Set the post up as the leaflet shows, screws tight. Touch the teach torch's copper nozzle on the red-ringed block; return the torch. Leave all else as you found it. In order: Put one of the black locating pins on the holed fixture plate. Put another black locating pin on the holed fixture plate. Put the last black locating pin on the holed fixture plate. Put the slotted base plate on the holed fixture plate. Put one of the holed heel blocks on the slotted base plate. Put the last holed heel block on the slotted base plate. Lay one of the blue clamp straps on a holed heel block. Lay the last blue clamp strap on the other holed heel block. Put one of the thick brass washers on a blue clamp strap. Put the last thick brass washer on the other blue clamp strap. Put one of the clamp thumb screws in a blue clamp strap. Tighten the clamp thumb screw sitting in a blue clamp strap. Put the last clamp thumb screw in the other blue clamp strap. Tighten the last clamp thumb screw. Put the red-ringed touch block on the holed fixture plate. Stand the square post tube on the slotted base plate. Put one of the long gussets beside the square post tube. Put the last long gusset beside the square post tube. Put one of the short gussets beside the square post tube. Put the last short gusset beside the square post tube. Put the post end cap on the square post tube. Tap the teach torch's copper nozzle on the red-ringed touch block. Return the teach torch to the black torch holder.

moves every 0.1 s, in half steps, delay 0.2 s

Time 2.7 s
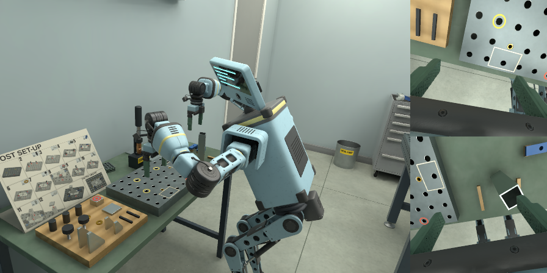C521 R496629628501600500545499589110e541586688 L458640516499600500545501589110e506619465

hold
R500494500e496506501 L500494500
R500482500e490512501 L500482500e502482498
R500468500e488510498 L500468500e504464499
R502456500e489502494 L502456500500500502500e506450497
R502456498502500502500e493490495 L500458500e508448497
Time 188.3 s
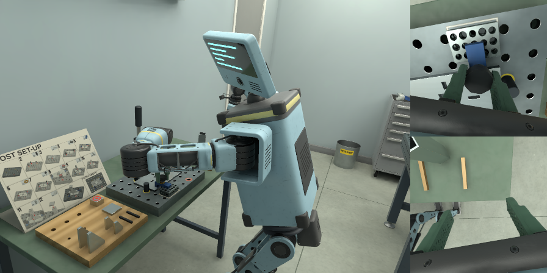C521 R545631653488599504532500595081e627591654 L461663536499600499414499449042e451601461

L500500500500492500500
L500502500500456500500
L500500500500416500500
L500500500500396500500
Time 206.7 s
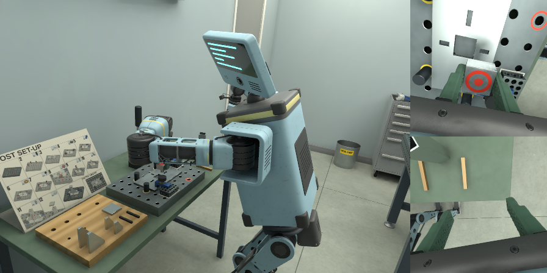C521 R545630653488599504532500595081e627591654 L465656556499600500587501451040e452599481

L601514526e517512555
L592536523e519524551
L561550515e515532534
L529552508e510530516
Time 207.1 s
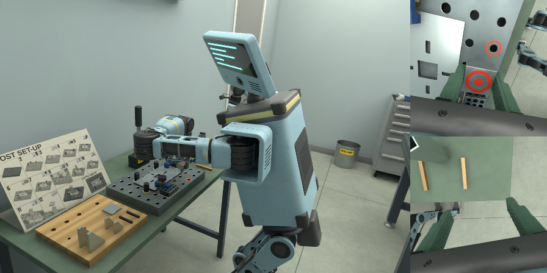C521 R545630653488599504532500595081e627591654 L487660562499600500588501452040e455603493

L508534501
L500510500
L500498500
hold
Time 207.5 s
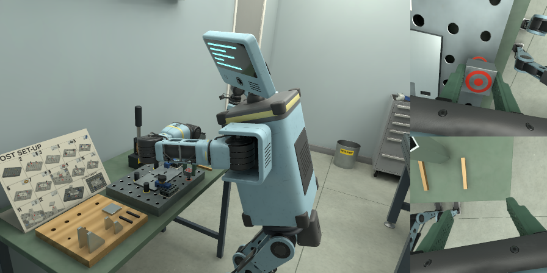C521 R545630653488599504532500595081e627591654 L490667563499600500588501452040e457607495

hold
L500498500
L500500500
L500504500500498500500
L500508500
L500508500
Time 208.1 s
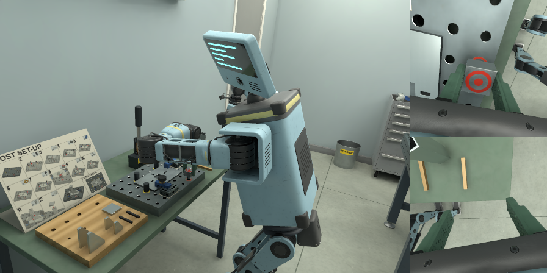C521 R545630653488599504532500595081e627591654 L490668563499600500588501452040e457607495

L500508500
L500508500
L500508500
L500508500
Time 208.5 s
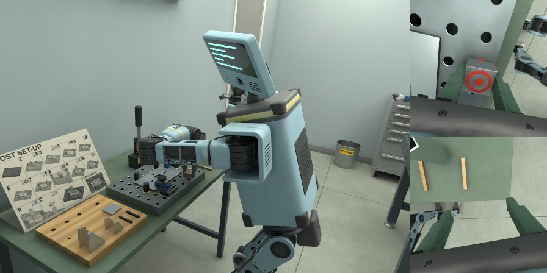C521 R545630653488599504532500595081e627591654 L490670563499600500588500453040e457609495

L500508500
L500508500
L500508500
L500508500
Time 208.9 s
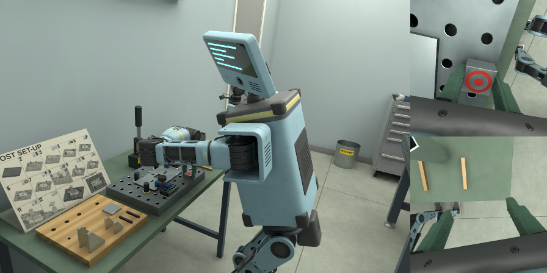C521 R545630653488599504532500595081e627591654 L490672564499600500588500453040e457610495

L500508500
L500508500
L500508500
L500498500
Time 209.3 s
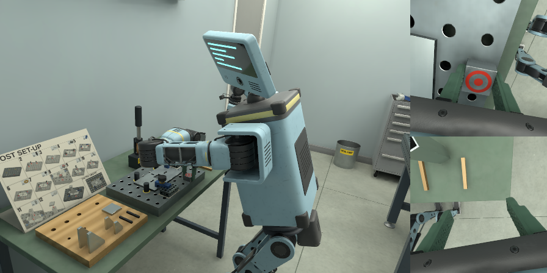C521 R545630653488599504532500595081e627591654 L490674564499600500588500453040e458611495

hold
hold
hold
hold
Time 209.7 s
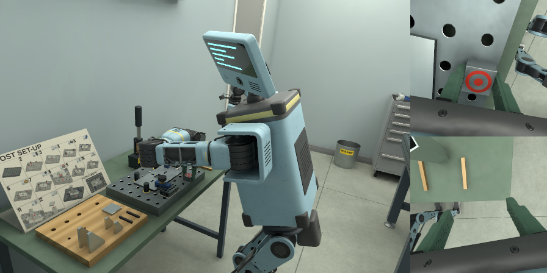C521 R545630653488599504532500595081e627591654 L490674564499600500588500453040e458611495

hold
L500500500500500500512
hold
hold
hold
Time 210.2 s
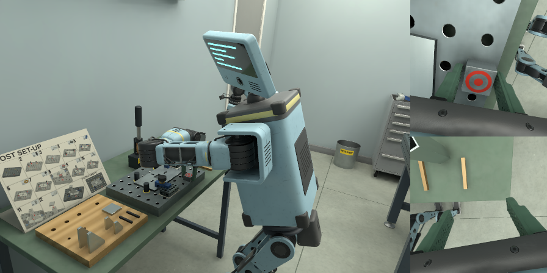C521 R545630653488599504532500595081e627591654 L490674564499600500588500453052e458611495

R492500497500498500496 L500490498
R471502490498496498500 L499464496
R448504483499492494492 L492440487500494498500
R427508476499488492500 L482424467502486498503
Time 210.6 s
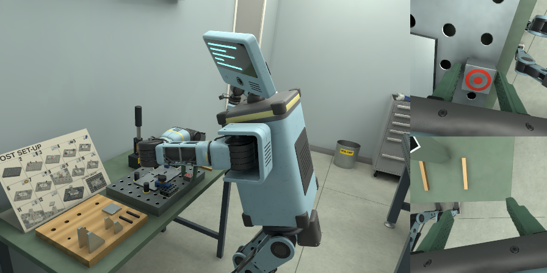C521 R541631651489599503530500596072e624591655 L490668563499600500588501453052e457609495

R415508470497486492494 L471424445502478498505
R413508470497486492500 L462442428502470498500
R413508470499486492495 L455460415502464498503e478474398
R415514470499486492500 L452468410502460498500
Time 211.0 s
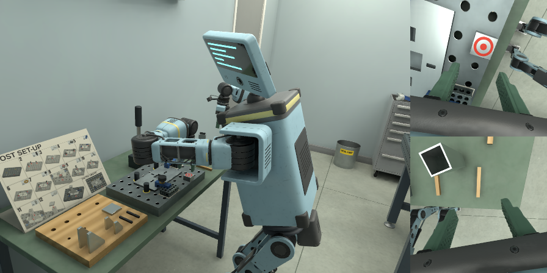C521 R523633645496600501519500598062e602594661 L483654550500600502596500471060e452602482

R423520473499488494500 L452472408502460498503
R444530480499492494500 L450474408502460498500
R465528487500494498500e462504497 L450472408504462501503
R486516496 L452472408504462501500
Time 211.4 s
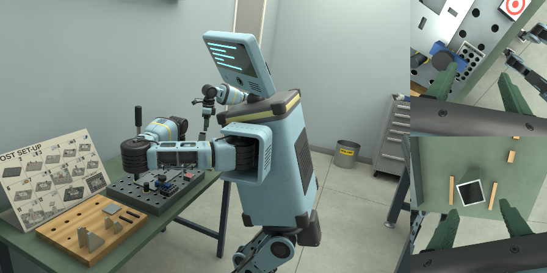C521 R509637640501600500512500599062e581596661 L474648532500600505600500497063e451598456

R498502500500500500500 L452474410502460500503
L450474408502460500500e539480392
L450474408502462500503e547480395
L450472408504462501500e554488403
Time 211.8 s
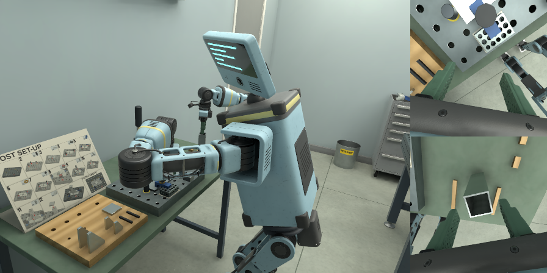C521 R507639640501600500511500599062e579596661 L462642509497600508595500531072e458595431

L450472410504460503503e557492413
L450474408502460502500e559490421
L450472408502460502504e563486428
L450474408502462502500e561492438
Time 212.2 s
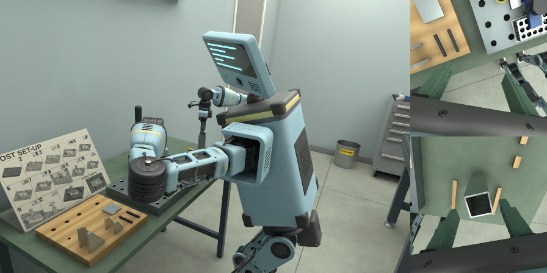C521 R507639640501600500511500599062e580596661 L453636491494599510584500555075e471593411

L453476415502464502500
R500502500 L462480428502470502500
L471484449502478502500
L485492476
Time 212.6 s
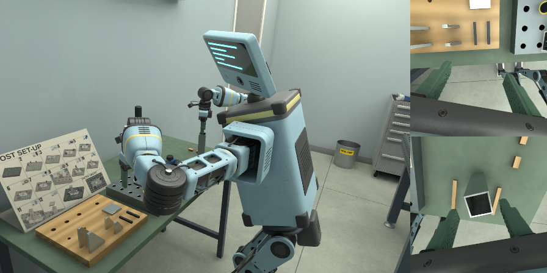C521 R507639640501600500511500599062e580596661 L443630471490599510565499576079e483591400

R500500500
L500500500498500500500
hold
hold
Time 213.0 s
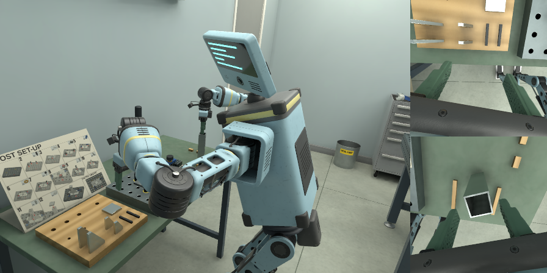C521 R507639640501600500511500599062e580596661 L442630469489599509563500578079e485591398

R500506500
R500516500500498500500
R500528502
R500536502
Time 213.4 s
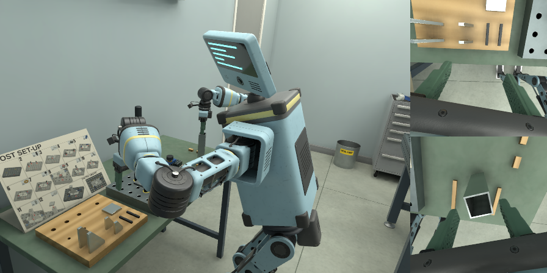C521 R507641640501600500510500599062e580596661 L442630469489599509563500578079e485591399

R500540500
R500538500
R500534500
R500526500
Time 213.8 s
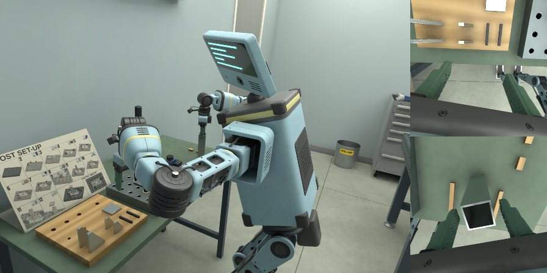C521 R507649640501600500510500599062e580600661 L442630469489599509563500578079e485591399

R500514500
hold
hold
R500500500500500502460
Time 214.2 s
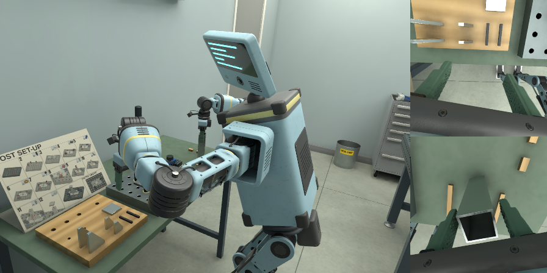C521 R507652640501600500510500599062e581601661 L442630469489599509563500578079e485591399

R500500500500500500460
R500500500500500500460
R500500500500500500460
R500500500500500500490
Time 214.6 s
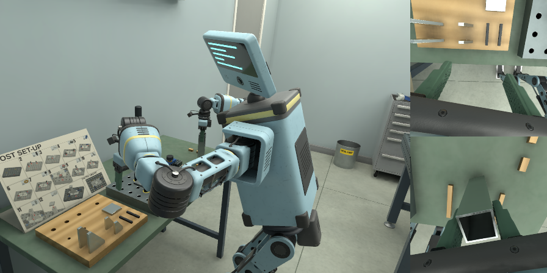C521 R507652640501600500510500599040e581601661 L442630469489599509563500578079e485591399

R500500500500500500490
R500500500500500500490
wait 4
R500490500
R500478500
R500460500
R500440500
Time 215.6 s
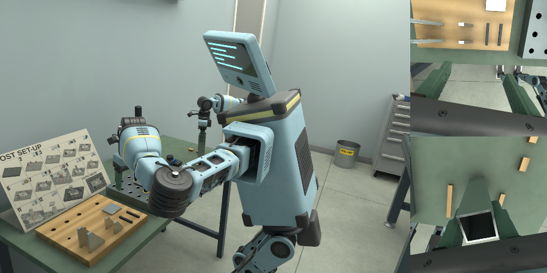C521 R507650640501600500510500599040e581600661 L442630469489599509563500578079e485591399

R496416497
R493404491
R480410473500504500500e460462494 L500502500
R463424450500508500500e445456490
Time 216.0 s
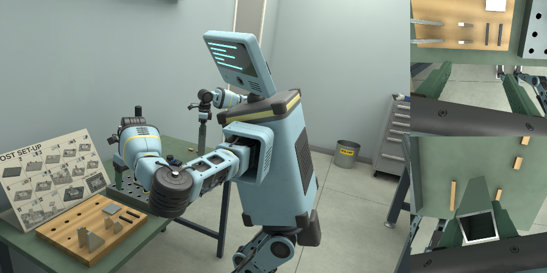C521 R507636639501600500510500599040e578595661 L442630469489599509563500578079e485591399

R449450432500510500500e428456482
R440474423500512500500e419468474
R437486418500512500500
R437490416500512502500e420476465
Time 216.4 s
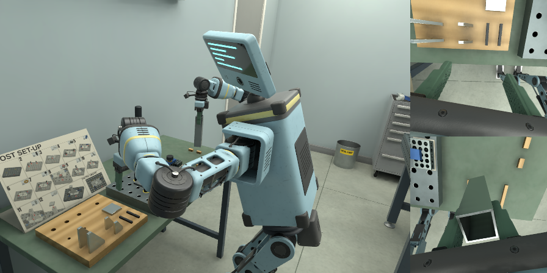C521 R498622628501600500516500599040e563587657 L442630469489599509563500578079e485591399

R437492416500514502500e425466459
R437490418500514500500e420472450
R437492416500512500500e423484447
R437492416500512502500e423488441 L500500500
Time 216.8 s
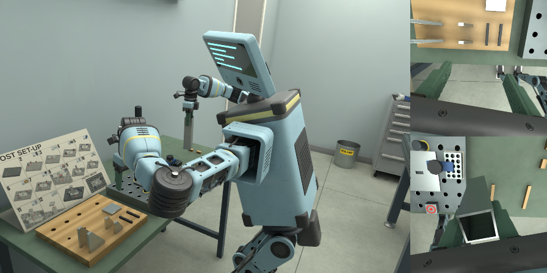C521 R484620609501600500526500596040e545581647 L442630469489599509563500578079e485591399

R437492416500512502500e428486435
R437492416500514502500
R437490416500514500500
R437494416500512500500
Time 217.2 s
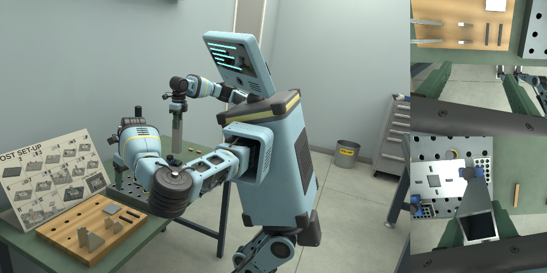C521 R471619591501600500535500594040e529578633 L442630469489599509563500578079e485591399

R439502419500512502500
R444518422500512502500
R463548434500508500500e468518441
R482574453500506500500e482528469
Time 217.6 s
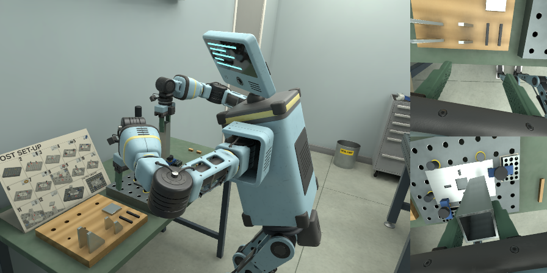C521 R457619572501600500545500589040e517578614 L442630469489599509563500578079e485591399

R497578475
R507564491
R508534499
hold
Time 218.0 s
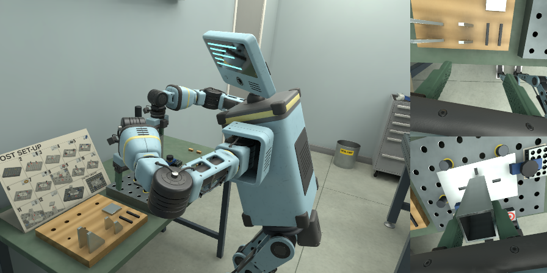C521 R454634563501600500548499588040e514585610 L442630469489599509563500578079e485591399

R500500500
hold
hold
R504500499
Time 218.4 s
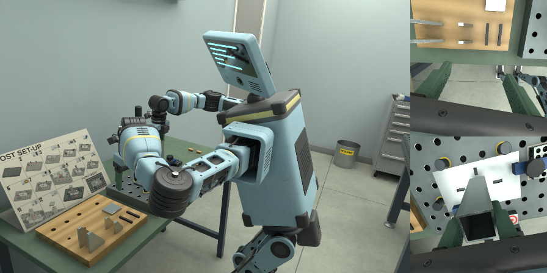C521 R454637563501600500548500588040e514586611 L442630469489599509563500578079e485591399

R506502497
R506506497
R505506497
R502506498
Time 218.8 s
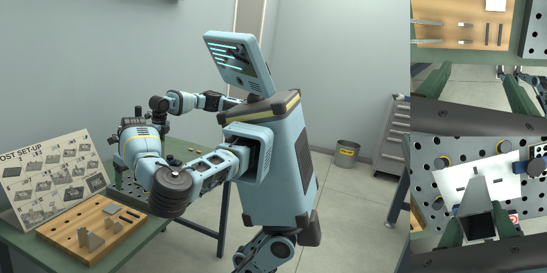C521 R455638563501600500548500588040e514587611 L442630469489599509563500578079e485591399

R502508498
R502510500
R500508500
R500508500
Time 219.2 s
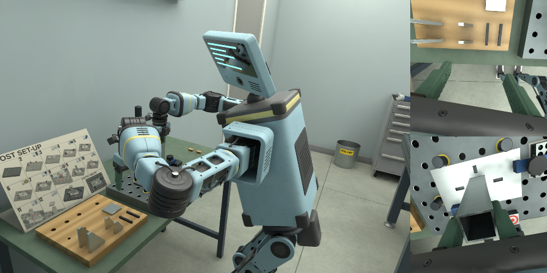C521 R456640562501600500548500588040e514588612 L442630469489599509563500578079e485591399

R500508500
R500510500
R500508500
R500498500
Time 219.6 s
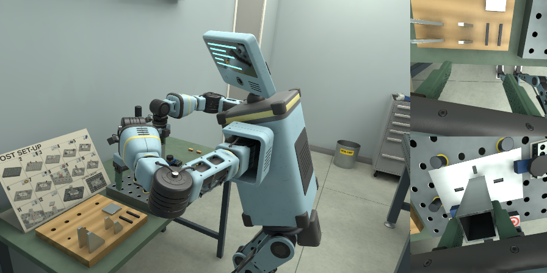C521 R456641562501600500548500588040e514589612 L442630469489599509563500578079e485591399

hold
hold
hold
hold
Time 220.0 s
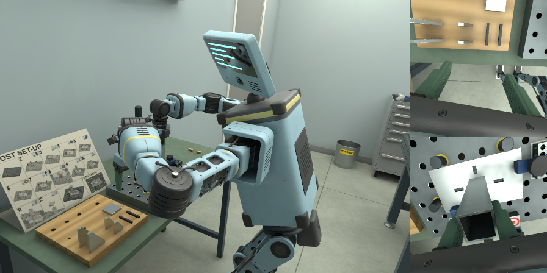C521 R456641562501600500548500588040e514589612 L442630469489599509563500578079e485591399

hold
R500500500500500500512
hold
hold
hold
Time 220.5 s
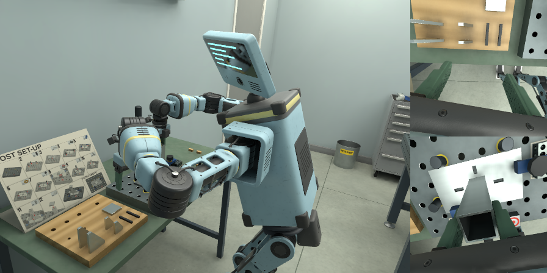C521 R456641562501600500548500588052e514589612 L442630469489599509563500578079e485591399

R500500500 L500500500500498500497
R500480500 L492508497500486500500
R500452500 L481516491500472500492
R500424500 L470524486500456502500
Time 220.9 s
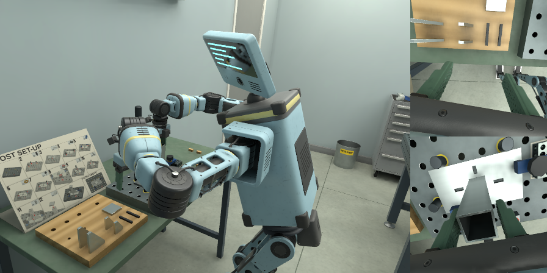C521 R456638563501600500548500588052e514588612 L441631468489599508557500582069e485592399

R504406503 L462530481500442502492
R518410519e512450512 L459534478502436502500
R537424538500498502504e528458542 L458534480502436502492
R555454554502496502500e541476566 L460534480500436502500
